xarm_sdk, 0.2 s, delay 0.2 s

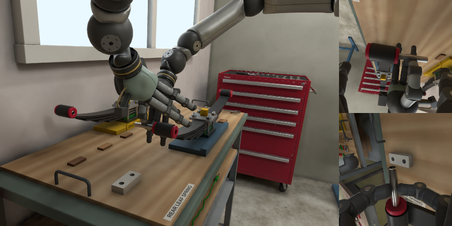R 587 79 134, 0 71 -70, -1 -70 -71, 5, tips 0 -14 129, 23 92 138, 0 9 131, -23 92 138. L 553 112 182, 0 -63 -77, 100 6 -6, 126, tips 0 76 145, 23 -102 130, 0 -74 147, -23 -103 129. Base. Camera 272 622 343, 40 -88 -26, -91 -42 5
right.set_servo_cartesian([586.5, 78.5, 134.0, -134.8, 0.3, -0.4])
right.set_gripper_position(37)
right.move_thumb(0.0, -13.8, 129.1)
right.move_index(23.0, 91.7, 138.2)
right.move_middle(0.0, 9.3, 130.6)
right.move_ring(-23.0, 91.6, 138.2)
left.set_servo_cartesian([552.6, 112.1, 182.3, -175.9, 39.2, 96.1])
left.set_gripper_position(850)
left.move_thumb(0.0, 76.0, 145.3)
left.move_index(23.0, -101.6, 130.2)
left.move_middle(0.0, -74.2, 146.8)
left.move_ring(-23.0, -102.7, 129.1)
base.move(0.0, 0.0, 0.0)

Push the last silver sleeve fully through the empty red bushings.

right.set_servo_cartesian([585.6, 78.3, 134.1, -134.8, 0.3, -0.3])
right.set_gripper_position(0)
right.move_thumb(0.0, -11.5, 127.9)
right.move_index(23.0, 92.2, 138.0)
right.move_middle(0.0, 4.5, 127.8)
right.move_ring(-23.0, 91.5, 138.7)
left.set_servo_cartesian([554.1, 99.7, 168.8, -176.5, 39.3, 95.2])
left.move_thumb(0.0, 75.9, 145.4)
left.move_index(23.0, -102.5, 129.5)
left.move_middle(0.0, -73.8, 147.0)
left.move_ring(-23.0, -102.9, 129.4)
